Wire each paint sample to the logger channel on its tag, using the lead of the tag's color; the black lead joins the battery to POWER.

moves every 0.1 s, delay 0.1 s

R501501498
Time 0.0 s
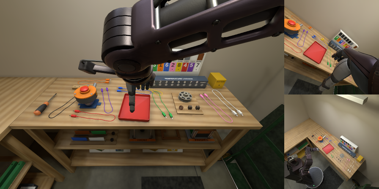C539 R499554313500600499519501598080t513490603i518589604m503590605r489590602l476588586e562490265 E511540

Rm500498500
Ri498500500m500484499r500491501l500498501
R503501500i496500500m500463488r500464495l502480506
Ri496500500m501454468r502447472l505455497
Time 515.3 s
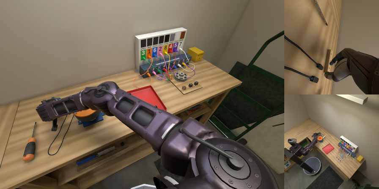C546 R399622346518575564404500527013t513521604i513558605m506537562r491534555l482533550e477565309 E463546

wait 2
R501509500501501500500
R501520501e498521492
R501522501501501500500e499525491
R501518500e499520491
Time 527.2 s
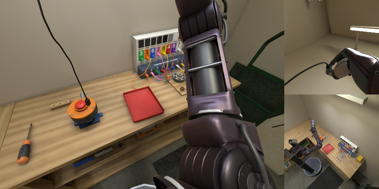C546 R452463333416543532451414488002t513529604i513549605m506538553r492535547l482535543e537520327 E463546

B499465500
B500459500
R500500499 B500456500
B499452500
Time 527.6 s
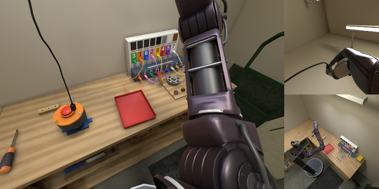C546 R452463333416543532451413488002t513529604i513549605m506538553r492535547l482535543e537520327 E463546

B499448500
B499442502
B499441500
R516501504499500501500 B497439497
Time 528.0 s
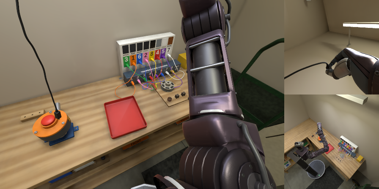C546 R455463332416544532450414488002t513529604i513549605m506538553r492535547l482535543e546520327 E463546

B498438498
R498507518 B500439500
B501440501
R499499495 B500439500
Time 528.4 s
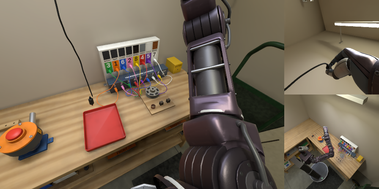C545 R457464337416543532451413489002t513529604i513549605m506538553r492535547l482535543e545523330 E463546

B499438499
B498440500
B499441500
B499440502
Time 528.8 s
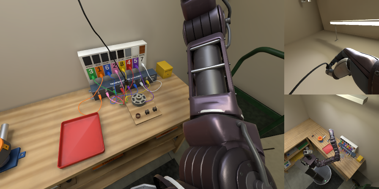C545 R457464336416543532451413489002t513529604i513549605m506538553r492535547l482535543e545523331 E463546

B499443501
B498447498
B498451498
B500456500
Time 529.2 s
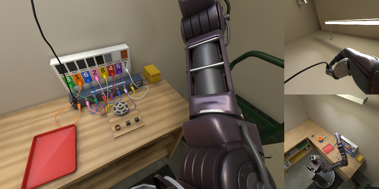C546 R453463332415542532452413488002t513529604i513549605m506538553r492535547l482535543e535521328 E463546

B501461501
B500465500
B499470499
B499475500
